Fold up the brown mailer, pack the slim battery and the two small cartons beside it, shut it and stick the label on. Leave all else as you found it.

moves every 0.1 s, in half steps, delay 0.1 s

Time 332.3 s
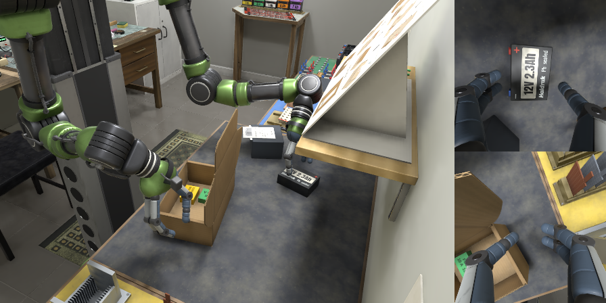C534 R476635380531591474435500424036t500473645i512526647m488526646e386608440 L561650459510597477435489425092t500555646i512446647m488446647e485608511

L503544490500496500500
L504548492500494500500
L504550492
L504548492500496500500
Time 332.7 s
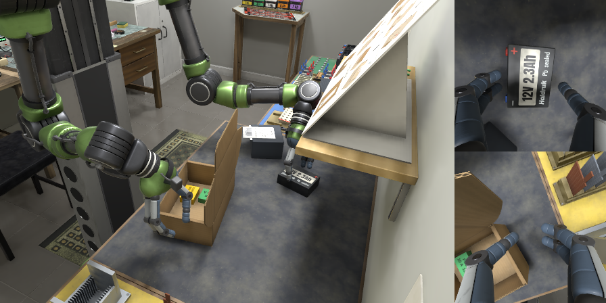C534 R476635380531591474435500424036t500473645i512526647m488526646e386608440 L562656458510597478436489424092t500555646i512446647m488446647e485608511

L504534495499496498500
L502520499
hold
Lt500496500i500504500m500504500
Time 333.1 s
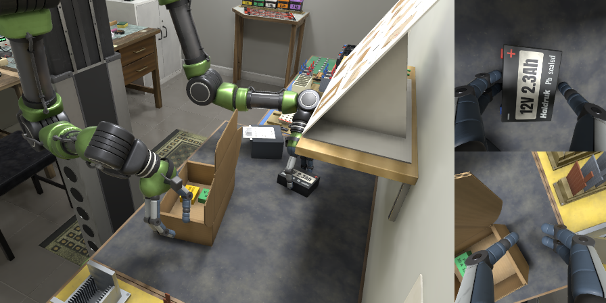C534 R476635380531591474435500424036t500473645i512526647m488526646e386608440 L562662456511597478437489423092t500555646i512446647m488446647e485608510

L500502503500500500500i500505500m500505500
Lt500496500i500505500m500505500
Lt500495500i500505500m500505500
Li500505500m500505500
